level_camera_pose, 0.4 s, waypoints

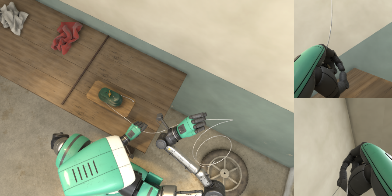R 282 1120 336, 93 4 38, 4 -100 1, 0, tips 17 40 106, 19 50 107, 6 45 63, -10 43 56, -22 42 51. L 43 1717 439, 64 54 55, -41 84 -35, 0, tips 18 -39 106, 19 -55 108, 6 -43 74, -10 -40 66, -21 -39 60. Base. Camera 1776, 3 94 34, 100 -3 0
R571780334593504538504400501000t500500500i500500500m500500500r500500500l500500500 L511929360564554555459584465000t500500500i500500500m500500500r500500500l500500500 B500500500

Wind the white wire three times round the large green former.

R571781334592504538504400501000t501508496i502494496m500499501 L513930359564554555459584465000i500500501m501500499r500500501l501500500
